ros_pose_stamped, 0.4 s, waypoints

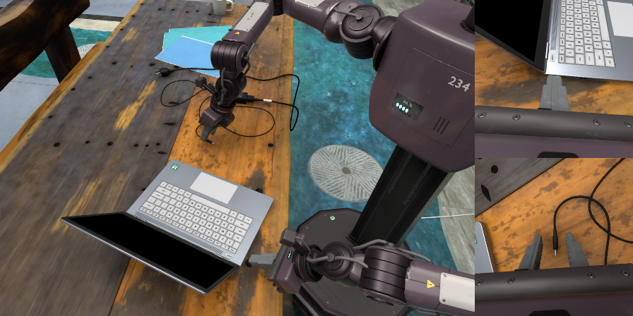R 376 -463 33, 22 -27 -94, -93 -36 -11, 33. L 525 -52 41, 35 -68 -64, -89 -45 0, 0. Camera 772 177 728, -43 -53 -73, -79 61 2
right_pose: {position: {x: 0.3763, y: -0.4631, z: 0.0329}, orientation: {x: 0.808, y: -0.563, z: 0.169, w: 0.051}}
right_gripper: {position: 0.0332}
left_pose: {position: {x: 0.5252, y: -0.0516, z: 0.0405}, orientation: {x: 0.771, y: -0.475, z: 0.362, w: 0.221}}
left_gripper: {position: 0.0000}

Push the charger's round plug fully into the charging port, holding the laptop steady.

right_pose: {position: {x: 0.3775, y: -0.4626, z: 0.0153}, orientation: {x: 0.794, y: -0.581, z: 0.166, w: 0.067}}
right_gripper: {position: 0.0185}
left_pose: {position: {x: 0.5254, y: -0.0519, z: 0.0404}, orientation: {x: 0.771, y: -0.475, z: 0.361, w: 0.222}}
left_gripper: {position: 0.0003}
